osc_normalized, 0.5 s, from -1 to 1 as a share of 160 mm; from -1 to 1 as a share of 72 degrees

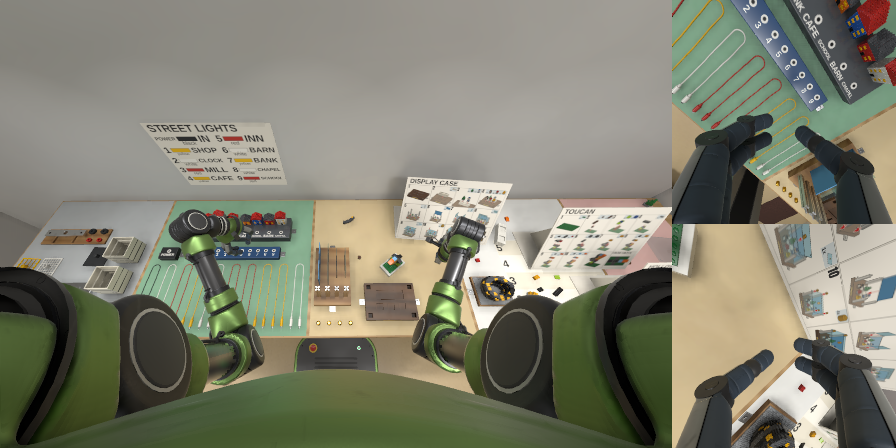R 481 -427 120, 43 -22 -88, 77 -41 48, 22, tips 0 -20 146, 12 19 146, -12 19 147. L 451 340 222, 0 0 -100, 74 -67 0, 24, tips 0 21 146, 12 -20 147, -12 -20 147. Base. Head 0 59. Camera 100 0 960, 51 0 -86, 0 -100 0

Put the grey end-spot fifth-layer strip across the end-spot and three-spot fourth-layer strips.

[0.420, 0.711, 0.049, 0.312, 0.034, -0.491, 0.65, 0.000, 0.000, 0.000, 0.000, 0.000, 0.000, 0.000, 0.000, 0.000, -0.001, 0.002, 0.000, 0.000, 0.000, 0.000, 0.61, 0.000, 0.000, 0.000, 0.000, 0.000, 0.000, 0.000, 0.000, 0.000, 0.000, 0.000, 0.000, 0.000, 0.000]
